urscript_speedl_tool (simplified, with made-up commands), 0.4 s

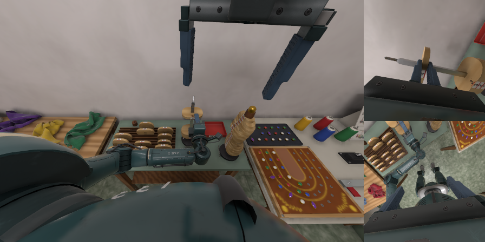R 67 92 170, 0 100 0, 95 0 -32, 110. L 74 434 441, -2 -1 100, 1 100 1, 14. Base. Head 18 46. Camera 1432, 0 72 69, 100 0 0

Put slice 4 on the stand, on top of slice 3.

right: speedl(in_tool([0.000, 0.000, 0.000, 0.00, 0.00, 0.00]), a=5)
right: rq_move(0)
left: speedl(in_tool([0.000, 0.218, -0.002, 0.00, 0.00, 0.00]), a=5)
left: rq_move(235)
set_base([0.000, 0.000, 0.000])
set_head([0.00, 0.00])
